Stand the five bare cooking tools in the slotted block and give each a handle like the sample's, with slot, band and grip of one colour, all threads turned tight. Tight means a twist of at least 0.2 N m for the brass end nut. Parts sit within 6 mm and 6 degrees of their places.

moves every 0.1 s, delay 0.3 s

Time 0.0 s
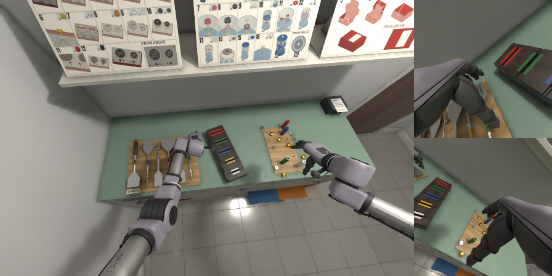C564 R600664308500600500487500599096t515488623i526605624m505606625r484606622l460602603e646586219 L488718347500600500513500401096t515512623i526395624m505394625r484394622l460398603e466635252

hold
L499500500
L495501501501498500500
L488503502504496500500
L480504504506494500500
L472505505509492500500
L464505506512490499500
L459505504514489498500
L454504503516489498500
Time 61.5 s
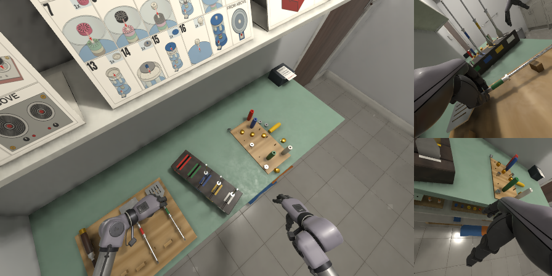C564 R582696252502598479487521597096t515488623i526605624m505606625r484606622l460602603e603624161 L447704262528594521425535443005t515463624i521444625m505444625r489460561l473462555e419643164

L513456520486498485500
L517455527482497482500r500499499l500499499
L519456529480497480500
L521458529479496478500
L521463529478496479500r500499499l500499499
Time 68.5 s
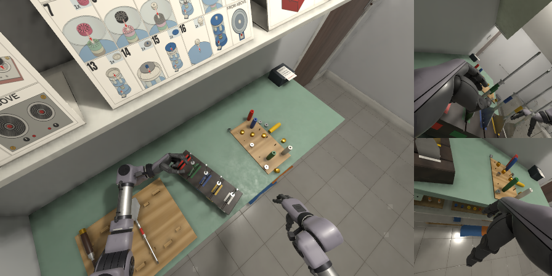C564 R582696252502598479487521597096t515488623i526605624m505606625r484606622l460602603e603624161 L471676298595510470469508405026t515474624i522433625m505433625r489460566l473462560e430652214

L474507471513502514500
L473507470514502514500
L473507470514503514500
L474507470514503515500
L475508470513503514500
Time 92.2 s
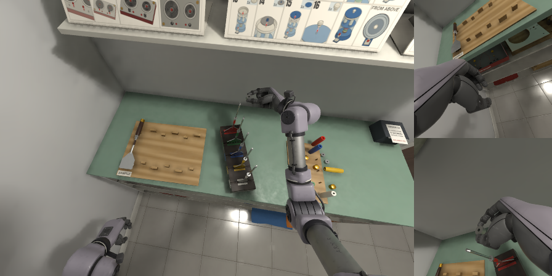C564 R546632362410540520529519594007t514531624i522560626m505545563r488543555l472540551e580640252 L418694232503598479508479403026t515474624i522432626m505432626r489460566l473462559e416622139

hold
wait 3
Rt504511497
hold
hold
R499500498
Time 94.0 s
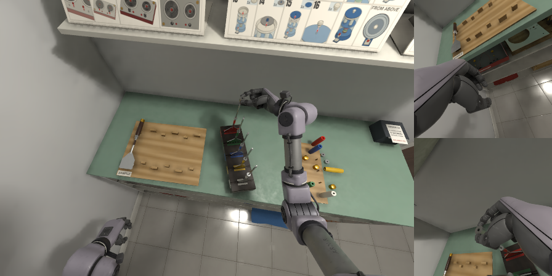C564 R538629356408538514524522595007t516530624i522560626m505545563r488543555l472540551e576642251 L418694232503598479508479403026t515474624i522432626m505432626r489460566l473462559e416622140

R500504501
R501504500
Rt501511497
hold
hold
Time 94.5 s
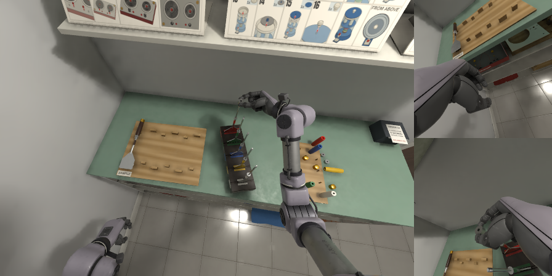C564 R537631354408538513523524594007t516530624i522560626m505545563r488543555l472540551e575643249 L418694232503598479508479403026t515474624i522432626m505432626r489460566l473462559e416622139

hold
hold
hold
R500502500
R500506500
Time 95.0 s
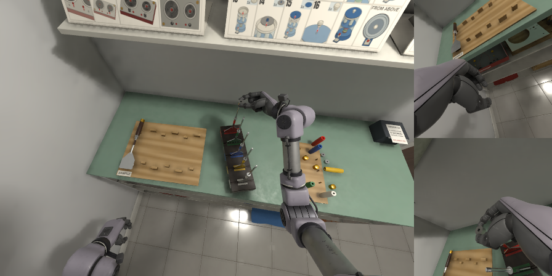C564 R537632354408538513523524594007t514531624i522560626m505545563r488543555l472540551e576643249 L418694232503598479508479403026t515474624i522432626m505432626r489460566l473462559e416622139

R499512500
R499517500
R500523500500501500500
R501527501
R500529501
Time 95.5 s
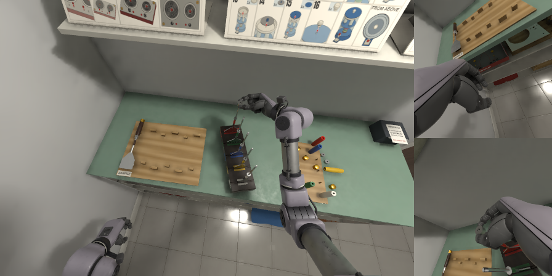C564 R537635354408538513523524594007t514531624i522560626m505545563r488543555l472540551e575644248 L418694232503598479508479403026t515474624i522432626m505432626r489460566l473462559e416622139

R500530501
R500530500
R500528500
R500523501
R500517501
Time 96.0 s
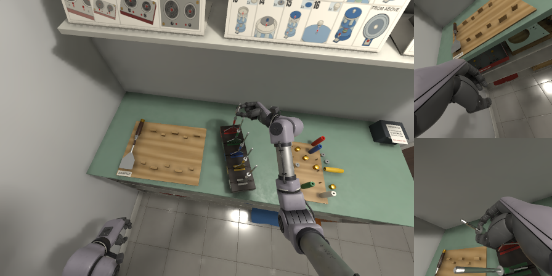C564 R537650355408537513523524594007t514531624i522560626m505545563r488543555l472540551e574646244 L418694232503598479508479403026t515474624i522432626m505432626r489460566l473462559e416622139

R500511500
R500506500t502509498i499492497
R500503500t501503499i500497499
Rt500499500i500501500
hold
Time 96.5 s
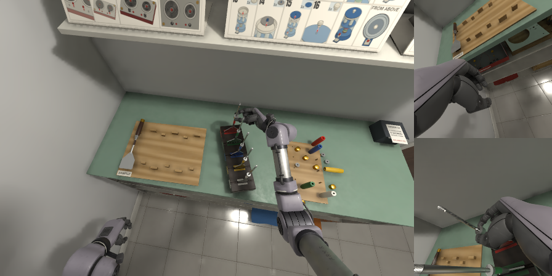C564 R537659355408537514524524594007t514531624i522560626m505545563r488543555l472540551e573646243 L418694232503598479508479403026t515474624i522432626m505432626r489460566l473462559e416622139

Rt500499500i500501500
Rt500499500
Rt500497500i500503500
Rt501494500i501507500m500499503r500499503l500499502
Rt501493500i501508500m500499506r500499505l500498505
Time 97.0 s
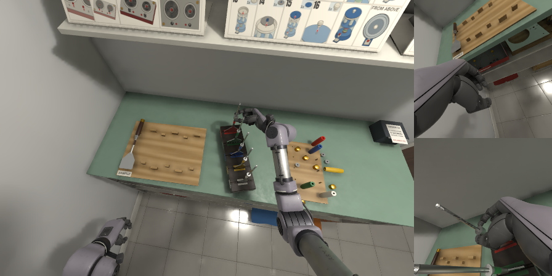C564 R537660355408537514524524594010t514529624i522562626m505545563r488543555l472540551e573646243 L418694232503598479508479403026t515474624i522432626m505432626r489460566l473462559e416622139

Rt501496500r500499506l501498506
Rm500500506r500499506l500499505
Rm500500506r500499505l500500504
Rm500500505r500499504
Rl500500502
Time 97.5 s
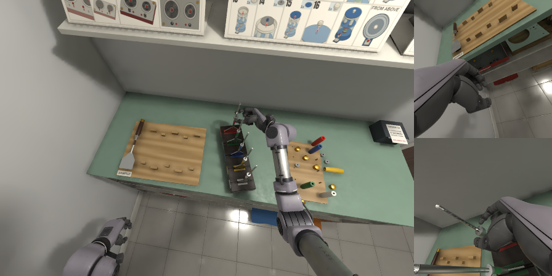C564 R537660355408537514524524594020t515522624i523570626m505544568r488542561l473538556e573646243 L418694232503598479508479403026t515474624i522432626m505432626r489460566l473462559e416622139

hold
Rm500500501
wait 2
R506500498
R514500496t500501500i500498500
R526502490499501499500
R536505484498504497500t500506499i499494499m500500499r500500499l500500499
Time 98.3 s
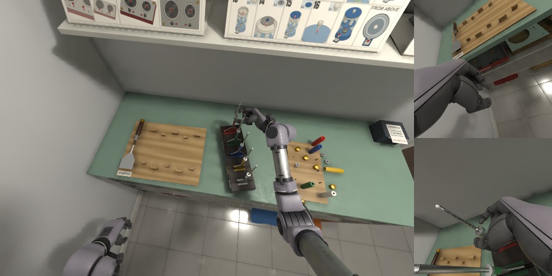C564 R537660355408537514524524594020t515522624i523571626m505543574r489540566l473538560e573646243 L418694232503598479508479403026t515474624i522432626m505432626r489460566l473462559e416622139

R544511475497507495500t500501500i500498500m500500499r500500501l500499500
R548514470496509493500m500500499l500499500
R550516467495510492500t501503500i500496499r500499500l500500499
R550516467495511492500t500500501i500501500m500500501r500499500l500501500
R550516468496511492500t500501500i500498500r500500499
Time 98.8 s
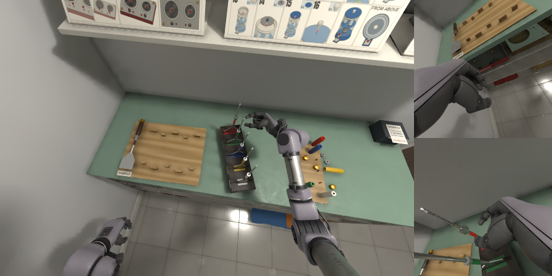C564 R552662349411542518530525592014t515526624i522566625m505544574r489540565l473538559e586646235 L418694232503598479508479403026t515474624i522432626m505432626r489460566l473462559e416622139

R549515469496510492500i500503501r500501500l500500501
R549516469495510492500
R549516469495510492500r500500501
R550516472495511492500
R552516475495511492500
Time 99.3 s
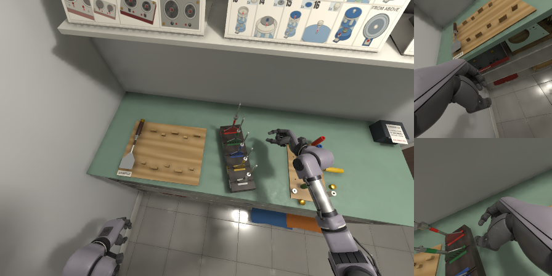C564 R579671332423556530551526582014t515526624i522566626m505544574r489540565l473538559e607640214 L418694232503598479508479403026t515474624i522432626m505432626r489460566l473462559e416622140

R554517479495511491500
R554517482495511491500
R554518487495512491500
R555518491496512491500
R557518493495512491500
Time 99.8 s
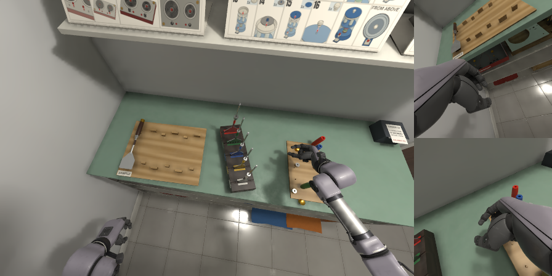C564 R607680319439570537569524568014t515526624i522567626m505544574r489540566l473538560e624626202 L418694232503598479508479403026t515474624i522432626m505432626r489460566l473462559e416622140

R557517493495511491500
R558517494495512491500
R556517494495512491500
R554518494495512491500
R550516495495510491500
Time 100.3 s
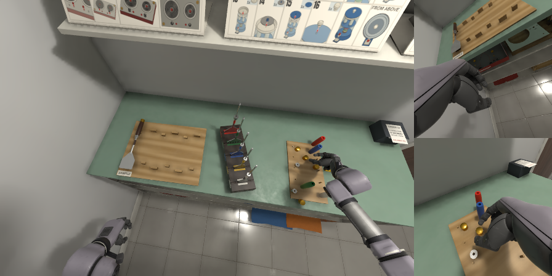C564 R638689314459581541585517550014t515526624i522567626m505544574r489540566l473538560e629621203 L418694232503598479508479403026t515474624i522432626m505432626r489460566l473462559e416622139

R536512497497508493500
R523509498498506496500
R511505499499503498500
hold
hold
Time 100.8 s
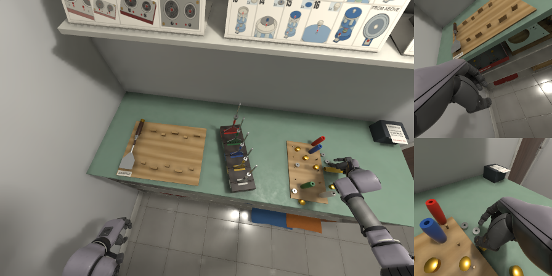C564 R665697311479589540594507533014t515526624i522567626m505544574r489540566l473538560e625625210 L418694232503598479508479403026t515474624i522432626m505432626r489460566l473462559e416622139

hold
hold
hold
hold
R499505502
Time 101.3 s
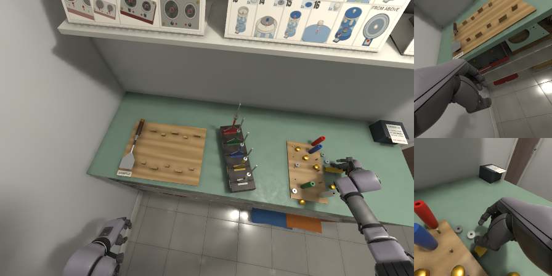C564 R668699311482590540595506531014t515526624i522567626m505544574r489540566l473538560e624626212 L418694232503598479508479403026t515474624i522432626m505432626r489460566l473462559e416622139

R498510505
R497516507499500500500
R497518508
R497517508
R497513507
R498510504
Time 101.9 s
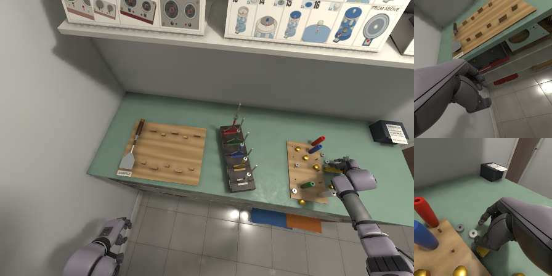C564 R667702312481590540595506531014t515526624i522567626m505544574r489540566l473538560e621630215 L418694232503598479508479403026t515474624i522432626m505432626r489460566l473462559e416622139

R499506502
R500503501
hold
hold
Rt500501500i500497500
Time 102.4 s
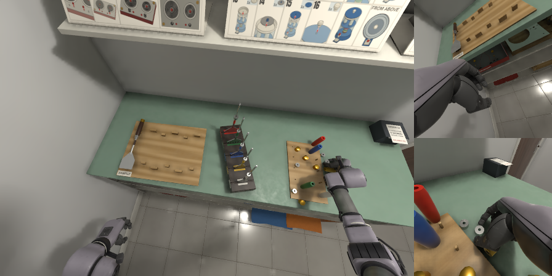C564 R666709315481590539595506531014t515526624i522567626m505544574r489540566l473538560e615634221 L418694232503598479508479403026t515474624i522432626m505432626r489460566l473462559e416622139

Rt500504500i500494500
hold
Rt500504500i500494499
Rt500501500i500498499
Rt500503499i499495498m500500499r500500499
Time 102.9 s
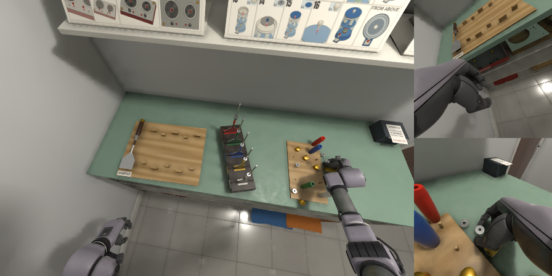C564 R666709316482590539595506531011t515528624i522564626m505544574r489540566l473538560e615634222 L418694232503598479508479403026t515474624i522432626m505432626r489460566l473462559e416622139

Rt500508498i499491497m500500497r500500497l500500498
Rt501511497i499488496
Ri499489497m500500497r500500497l500500497
Rt502511497m500500497r500500497
Rm500500497l500500498
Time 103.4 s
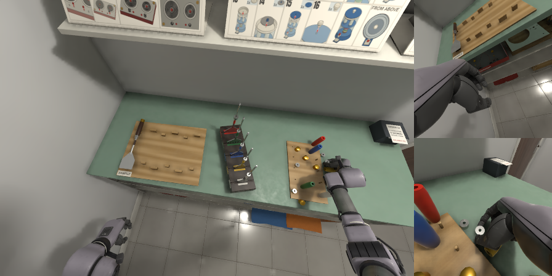C564 R666709316482590539595506531008t514529624i522560625m505544573r489540565l473538559e615634222 L418694232503598479508479403026t515474624i522432626m505432626r489460566l473462559e416622139

Rm500500497r500500497l500500498
Rm500500497r500500497l500500498
R500499500
R500494500t503510497m500500497r500501497l500501498
R500487500
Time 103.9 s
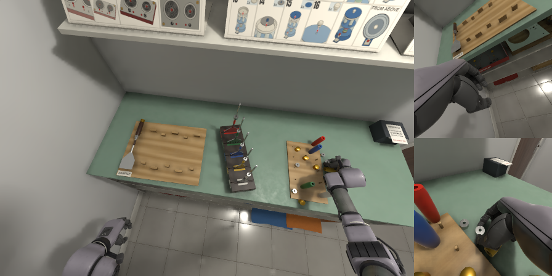C564 R666709316482590539595506531007t514530624i522560626m505544568r489540560l473538555e615634222 L418694232503598479508479403026t515474624i522432626m505432626r489460566l473462559e416622139

R497477499m500500497l500501498
R491470498500498500500t503506499i499493497m500501498r500501499l500501498
R475469495500496500500t503505499i499494498r500502499
R461471493500494500500t503506499i499493498l500501499
R452473495500493501500t502508498i499492497
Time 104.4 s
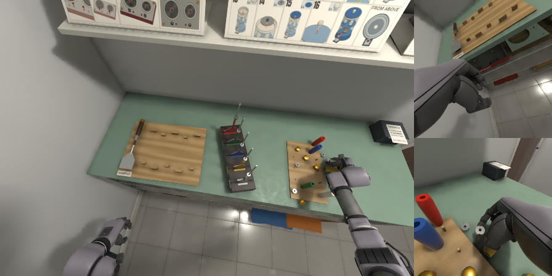C564 R665702315482590539595506531006t514530623i522560626m505544564r488541557l473539553e618632218 L418694232503598479508479403026t515474624i522432626m505432626r489460566l473462559e416622139

R451473502500492501500t502509498i499490497
R454472514500492501500t502510497i499489496
R458471525500492501500
R463472533500492501500t502511497
R468474534500493500500t502509498i499491497
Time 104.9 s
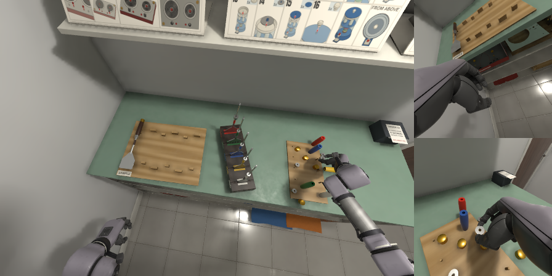C564 R643687314478590537591505541008t515530624i522560625m505545563r488543556l472540551e626624206 L418694232503598479508479403026t515474624i522432626m505432626r489460566l473462559e416622140

R477480527500495500500t502508499i499492498m500500499l500501499
R486488517500497500500t502504500i500495499m500500501l500501500
R494494507m500500502r500499502l500500501
Rt502505499l500499502
R500500500m500500502r500499503l500499502
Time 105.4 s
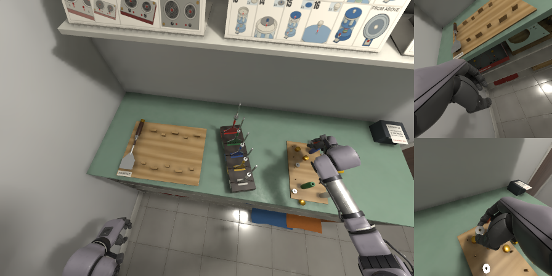C564 R627675329473590534586506551008t515530624i522560626m505545563r488543556l472540551e619632215 L418694232503598479508479403026t515474624i522432626m505432626r489460566l473462559e417622139

hold
hold
B498498503
B494493508
B489488514
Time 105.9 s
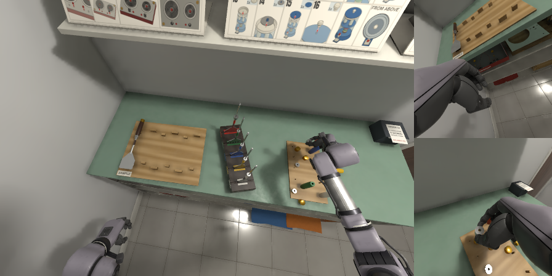C564 R626674330473590534585506552008t515529624i522561626m505545566r488542559l472539553e617633217 L418694232503598479508479403026t515474624i522432626m505432626r489460566l473462559e416622139

B484483520
B479478526
B475473532
B471469537
B467465542
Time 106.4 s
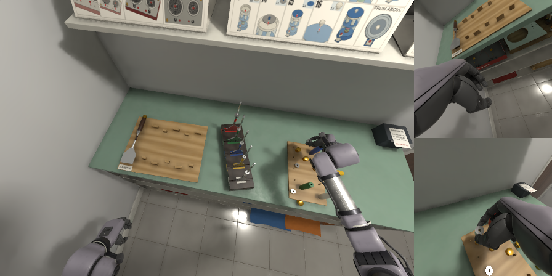C564 R624673330473590534586506551008t515529624i522561626m505545566r488542559l472539553e614632217 L415694234503598479507479403026t515474624i522432626m505432626r489460566l473462559e412621143

B464460547
B461456551
B459453554
B457451557
B455449560
